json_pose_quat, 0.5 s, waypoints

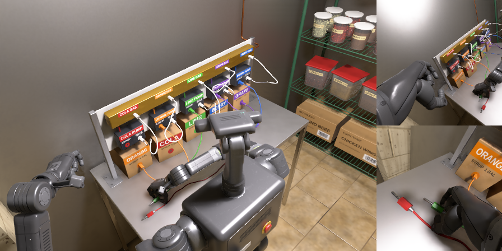R 403 56 -4, -6 23 -97, 97 25 0, 18, tips 16 24 106, 17 70 108, 6 44 74, -10 40 66, -21 40 59. L 336 310 457, 21 -42 -88, -78 47 -41, 18, tips 17 -24 106, 17 -70 108, 6 -44 74, -10 -40 66, -21 -39 60. Base. Camera -333 405 1103, 61 -47 -64, -65 -76 -6
{"right": {"position": [0.403, 0.056, -0.004], "rotation": [0.097, -0.606, -0.786, -0.074], "gripper": 0.018, "thumb": [0.016, 0.024, 0.106], "index": [0.017, 0.070, 0.108], "middle": [0.006, 0.044, 0.074], "ring": [-0.010, 0.040, 0.066], "little": [-0.021, 0.040, 0.059]}, "left": {"position": [0.336, 0.310, 0.457], "rotation": [0.007, 0.456, -0.856, 0.243], "gripper": 0.018, "thumb": [0.017, -0.024, 0.106], "index": [0.017, -0.070, 0.108], "middle": [0.006, -0.044, 0.074], "ring": [-0.010, -0.040, 0.066], "little": [-0.021, -0.039, 0.060]}, "base": [0.000, 0.000, 0.000]}

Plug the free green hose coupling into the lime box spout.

{"right": {"position": [0.402, 0.056, -0.005], "gripper": 0.009, "thumb": [0.017, 0.029, 0.106], "index": [0.018, 0.062, 0.108]}, "left": {"thumb": [0.017, -0.024, 0.107], "index": [0.016, -0.070, 0.108]}}
